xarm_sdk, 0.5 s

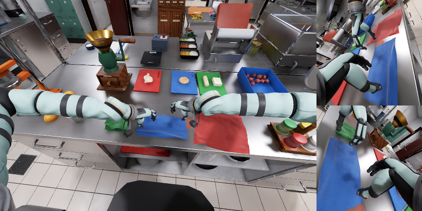R 462 -51 944, 6 6 -100, 65 75 8, 49, tips 13 8 104, 18 70 105, 3 70 105. L 406 90 944, 7 -6 -100, -66 74 -9, 50, tips 13 -8 104, 18 -71 105, 3 -70 105. Base. Head 6 46. Camera 109 8 1425, 64 7 -76, 10 -100 -1
right.set_servo_cartesian([461.7, -50.6, 944.1, 175.2, 0.3, 139.2])
right.set_gripper_position(521)
right.move_thumb(12.8, 8.4, 104.3)
right.move_index(18.0, 70.5, 105.0)
right.move_middle(3.3, 70.3, 105.1)
left.set_servo_cartesian([405.7, 89.9, 944.2, -174.8, 0.4, -138.3])
left.set_gripper_position(523)
left.move_thumb(12.6, -8.3, 104.4)
left.move_index(17.7, -70.5, 105.3)
left.move_middle(3.2, -70.4, 105.5)
base.move(0.0, 0.0, 0.0)
head.move(5.6, 45.8)

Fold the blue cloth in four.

right.set_servo_cartesian([480.7, -14.8, 934.6, 177.8, 0.3, 159.5])
right.set_gripper_position(520)
right.move_thumb(12.9, 8.1, 104.3)
right.move_index(18.0, 70.7, 105.0)
right.move_middle(3.3, 70.3, 105.0)
left.set_servo_cartesian([410.1, 62.0, 935.3, -177.3, 0.6, -158.0])
left.set_gripper_position(521)
left.move_thumb(12.7, -8.1, 104.4)
left.move_index(17.7, -70.7, 105.3)
left.move_middle(3.2, -70.6, 105.5)
base.move(0.0, 0.1, 0.0)
head.move(5.7, 45.8)
